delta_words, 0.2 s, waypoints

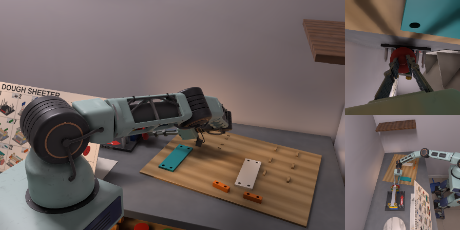R -56 645 1197, -88 32 36, -24 34 -91, 26. Base. Camera 1509, 1 44 90, 100 -2 0

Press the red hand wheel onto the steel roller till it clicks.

R right 1 down 1 near 1 tipaway 0 open 12 B500500500
